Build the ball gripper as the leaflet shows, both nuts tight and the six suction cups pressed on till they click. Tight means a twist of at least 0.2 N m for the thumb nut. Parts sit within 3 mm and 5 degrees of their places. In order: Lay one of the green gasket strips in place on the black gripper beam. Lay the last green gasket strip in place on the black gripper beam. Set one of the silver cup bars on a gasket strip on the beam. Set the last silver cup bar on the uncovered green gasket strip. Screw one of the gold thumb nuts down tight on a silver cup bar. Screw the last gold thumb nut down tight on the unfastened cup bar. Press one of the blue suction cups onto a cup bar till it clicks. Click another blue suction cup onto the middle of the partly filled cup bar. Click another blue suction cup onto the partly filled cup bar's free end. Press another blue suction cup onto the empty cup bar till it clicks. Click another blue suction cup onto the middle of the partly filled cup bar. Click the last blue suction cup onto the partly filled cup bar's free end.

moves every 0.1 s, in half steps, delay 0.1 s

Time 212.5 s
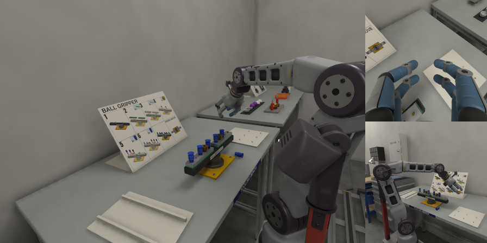C518 R547567482480573565598508520031t518476646i518524647m482524646r482477646e585522350

R525520506476562577500
R526520504473560574500
R526520504471558575500
R526520503469558575500
R531522502465558574500
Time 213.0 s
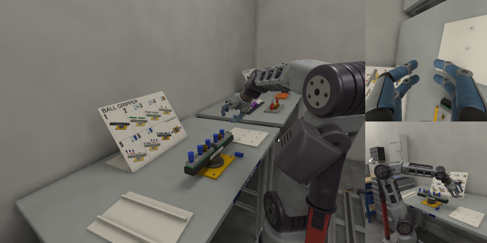C518 R553572483466570563566566463031t518476646i518524647m482524646r482477646e578522349

R531524500463556573500
R534526496461554573500
R537530493457552574500
R542530490453552573500
R548532483451550570500
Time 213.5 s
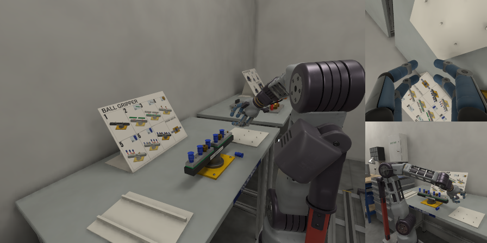C518 R562579482452565559490563423031t518476646i518524647m482524646r482477646e571520354

R554534474450546568500
R559536463451540562500
R560532458458534553500
R555524454468524537500
R544518457478516521500
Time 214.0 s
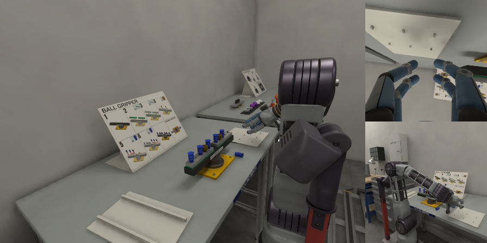C518 R576586474439557555439509422031t518476646i518524647m482524646r482477646e567519363

R525510473490508508500
R509504490496502501500
hold
hold
B500501500
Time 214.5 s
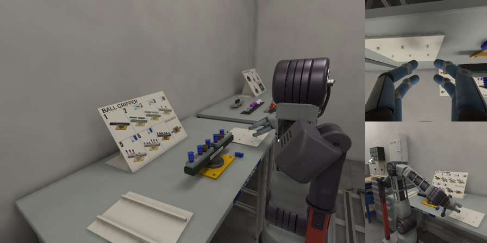C518 R580588469438558554434500425031t518476646i518524647m482524646r482477646e566519365

B500509500
B500523500
B499539500
B499552500
B500559500
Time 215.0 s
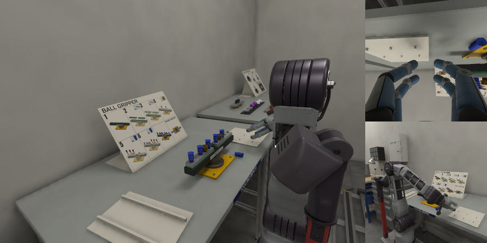C518 R574588460438558553435500424031t518476646i518524647m482524646r482477646e561519358

B500559500
B499553500
B500543500
R500500500 B500528500
hold
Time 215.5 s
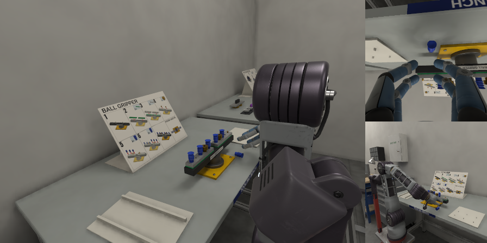C518 R558588439438558553434500424031t518476646i518524647m482524646r482477646e544519336

hold
hold
hold
hold
R498504500
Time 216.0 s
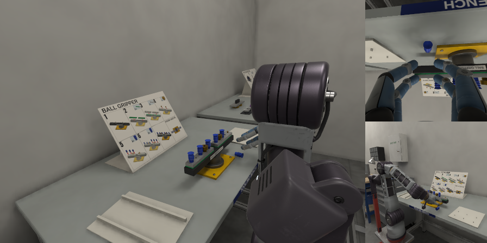C518 R557588438438558553434500424031t518476646i518524647m482524646r482477646e543519334

R489520501
R480536505
R479542509
R483540510
R487538509
